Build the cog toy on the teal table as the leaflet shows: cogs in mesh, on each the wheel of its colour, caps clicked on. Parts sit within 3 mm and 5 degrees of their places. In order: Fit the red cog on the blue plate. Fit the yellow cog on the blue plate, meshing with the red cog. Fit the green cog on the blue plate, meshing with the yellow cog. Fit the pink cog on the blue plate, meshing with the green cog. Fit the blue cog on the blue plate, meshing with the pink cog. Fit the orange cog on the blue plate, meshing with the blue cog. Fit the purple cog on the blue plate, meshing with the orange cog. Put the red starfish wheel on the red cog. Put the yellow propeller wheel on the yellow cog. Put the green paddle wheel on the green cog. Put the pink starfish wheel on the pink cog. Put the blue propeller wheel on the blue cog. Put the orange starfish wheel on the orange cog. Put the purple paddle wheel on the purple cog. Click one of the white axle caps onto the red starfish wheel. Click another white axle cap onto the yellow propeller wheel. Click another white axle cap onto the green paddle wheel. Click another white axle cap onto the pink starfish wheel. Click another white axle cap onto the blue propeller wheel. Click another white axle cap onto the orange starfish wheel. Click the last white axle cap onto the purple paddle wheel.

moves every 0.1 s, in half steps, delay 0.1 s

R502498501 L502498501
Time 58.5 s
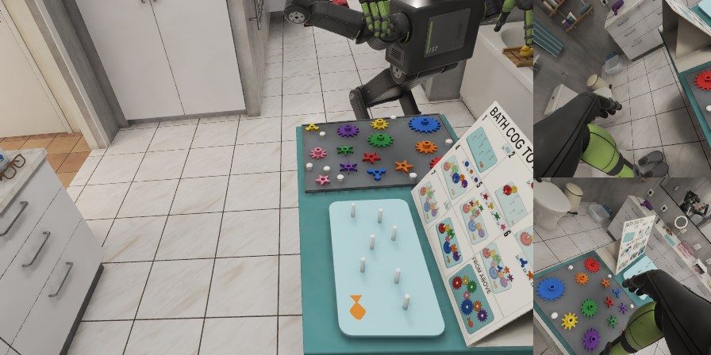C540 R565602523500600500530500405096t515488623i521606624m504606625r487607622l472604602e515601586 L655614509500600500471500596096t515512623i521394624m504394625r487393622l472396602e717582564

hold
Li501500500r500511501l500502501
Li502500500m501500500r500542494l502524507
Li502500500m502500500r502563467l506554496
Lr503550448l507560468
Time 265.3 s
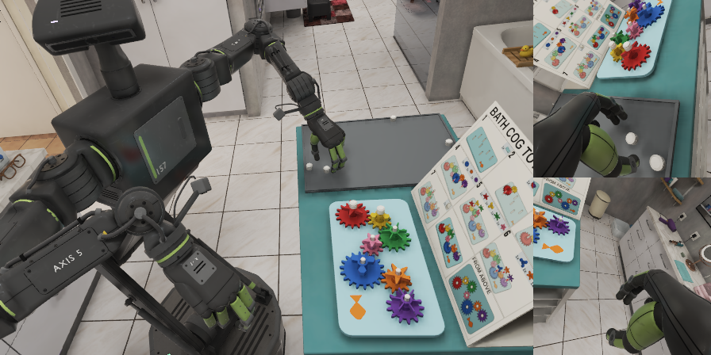C540 R467639333500600501582501442045t515517624i524576625m507577625r490540566l478539559e382604307 L522674465499600500435499576055t515489624i524418626m506418625r490460566l478460559e479610553

L499528504
L499522504t500489500i500513500m500512500
L499510502t500489500i500513500m500512500
Lt500489500i500509500m501511500
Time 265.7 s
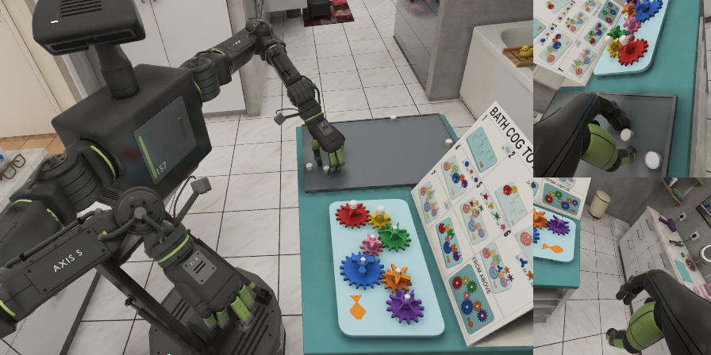C540 R467639333500600501582501442045t515517624i524576625m507577625r490540566l478539559e382604307 L522678466499600500435499576029t515476625i524432626m506431625r490460566l478460559e480610553

Lt500491500i500507500m500505500
Lm500504500
L498498499t500497499i499504499m500502499
L503496492t501491497i499506498m500505498r500500498l501500498
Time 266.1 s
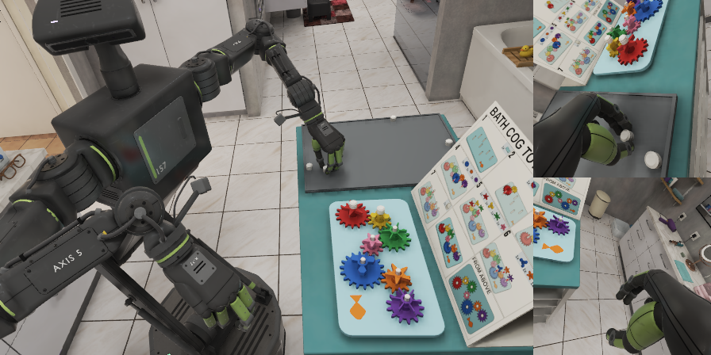C540 R467639333500600501582501442045t515517624i524576625m507577625r490540566l478539559e382604307 L522679466499600500435499576013t515468625i524440626m506439626r490460566l478460559e480610553

L506492482t502487495i499507497m500506497r500500497
L514484466500498500500r500500497l501500497
L524478450498496499500t502487495i498507497r500500497
L532472434500494500500i498508497m499506497r500500497l500500498e570490451
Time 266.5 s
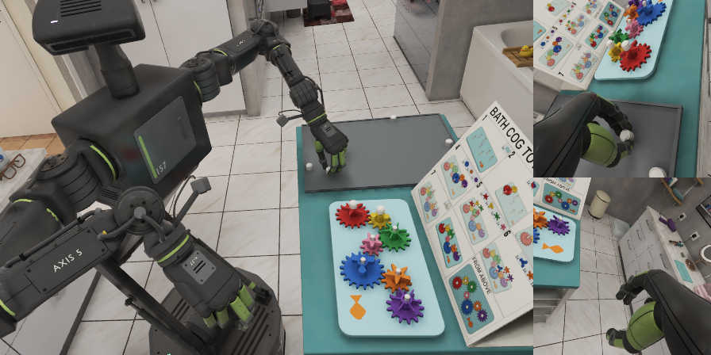C540 R467639333500600501582501442045t515517624i524576625m507577625r490540566l478539559e382604307 L525676460499600500434500575011t515467624i524441625m506440625r490460563l479460557e484610550

L535468420500494500500t501487496r500500497l500500498e578486437
L537464415501494498500r500500497l500500498e575484427
L538464413501492498500e572484419
L541462413498492499500r500499497l500499498e563480417
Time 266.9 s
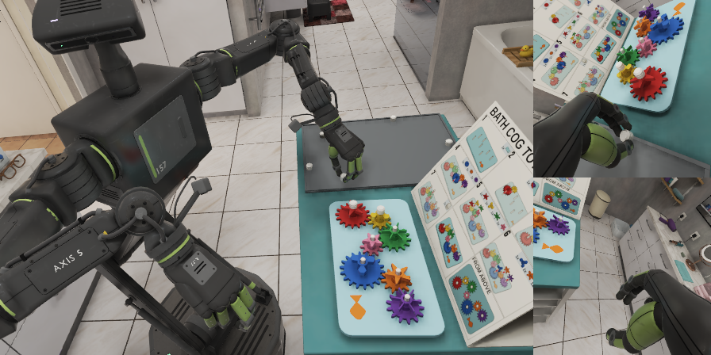C540 R467640332500600501582501442045t515517624i524576625m507577625r490540566l478539559e381603307 L533670443499600500431499572011t515467624i524441625m506441624r490460560l479460554e500608537

L540462414498492499500
L538462413500492497500
L538462413500492497500r500499499l500499499
L539462411498494499500
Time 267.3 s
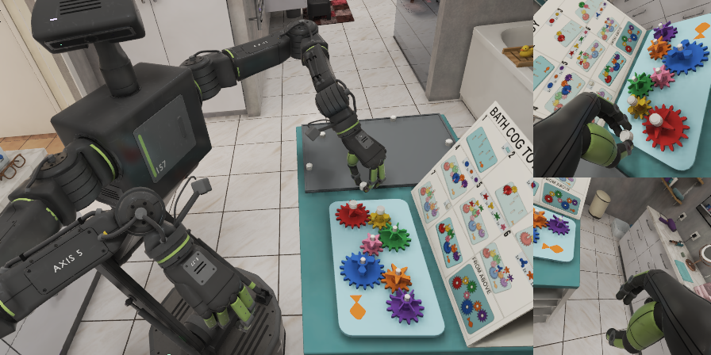C540 R467640332500600501582501442045t515517624i524576625m507577625r490540566l478539559e381603307 L542662424500600500427500568011t515467624i524441625m506441624r490459557l478459552e513604519

L541466413498494499500e528478407
L541474413498492499500r499499499
L537486417500492497500
L529506434500494497500
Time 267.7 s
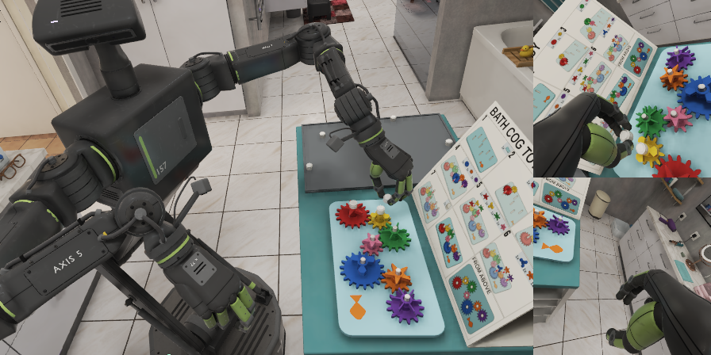C540 R467639332500600501582501442045t515517624i524576625m507577625r490540566l478539559e381604307 L552656405500600500423500564011t515467624i524441625m506441624r490458556l478458552e519600499

L522524453
L513528477500498500500
L504522495
hold
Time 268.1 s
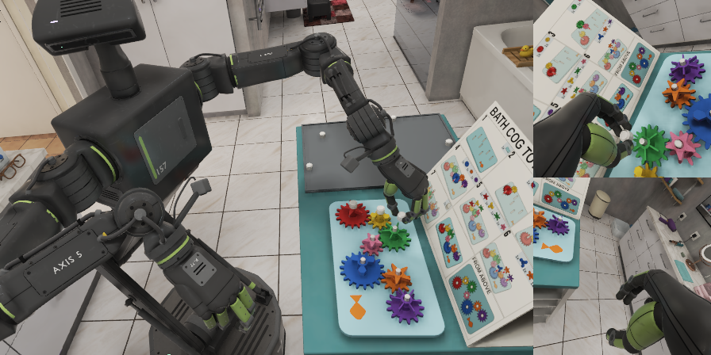C540 R467640332500600501582501442045t515517624i524576625m507577625r490540566l478539559e381603307 L556661396500600500422499562011t515467624i524441625m506441624r490458556l478458551e521602486

L499502504498500499500
hold
hold
L499498502
hold
